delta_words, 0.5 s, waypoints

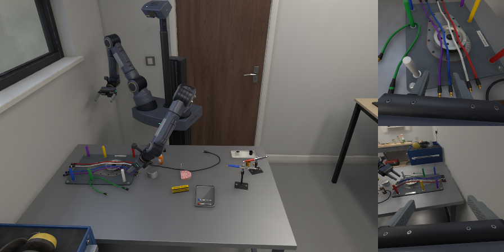R -635 728 1715, -17 33 -93, -98 -1 17, 110. L -347 913 1161, -67 71 22, 32 1 95, 48. Base. Camera 972, -1 49 87, 100 3 0

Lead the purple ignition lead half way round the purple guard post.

R right 0 tipaway 0 L left 15 down 19 away 4 ccw 3 close 29 B500500500
